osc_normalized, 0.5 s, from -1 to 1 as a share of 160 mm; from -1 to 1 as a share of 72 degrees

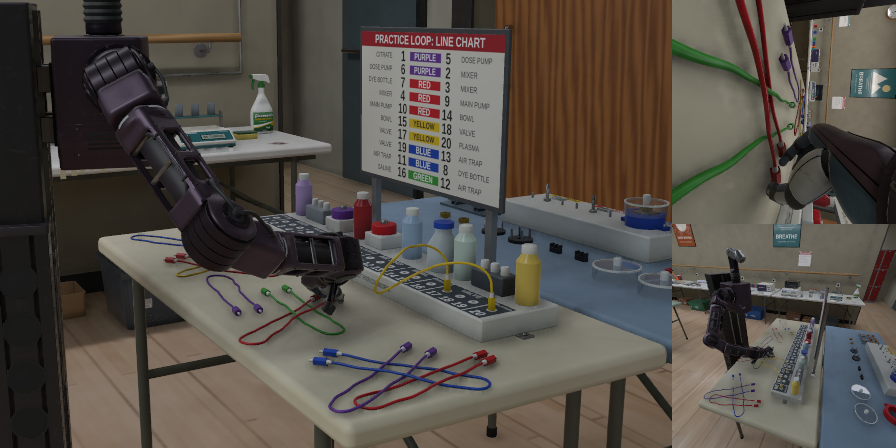R 433 -78 14, 51 53 -67, -65 76 10, 13, tips 12 21 104, 13 58 105, 6 37 62, -8 34 55, -18 32 50. Base. Camera 36 -1651 526, 24 94 -22, 97 -25 0

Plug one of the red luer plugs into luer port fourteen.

[-0.002, 0.001, -0.010, 0.000, 0.000, 0.000, 0.85, 0.004, 0.036, -0.002, -0.003, -0.031, 0.002, 0.000, 0.000, 0.000, 0.000, 0.000, 0.000, 0.000, 0.000, 0.000, 0.000, 0.000, 0.000]
